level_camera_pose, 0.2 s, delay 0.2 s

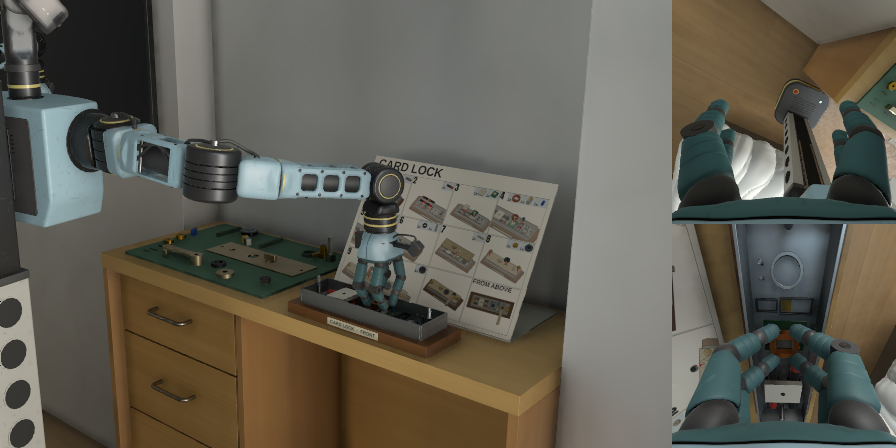R 83 556 1448, 1 100 -1, -63 0 -78, 9, tips 19 -12 130, 19 13 131, -19 13 131, -19 -13 130. L -727 356 2019, 0 100 0, 98 0 -18, 112, tips 19 66 131, 19 -66 131, -19 -66 131, -19 66 131. Base. Camera 613, 0 27 96, 100 0 0
R521639612501600499437500422009t500500500i500500500m500500500r500500500 L318589755500600500598500482112t500500500i500500500m500500500r500500500 B500500500

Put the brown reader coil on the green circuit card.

R521640612501600499437500422006t500501500i501498499m501497499r501503499
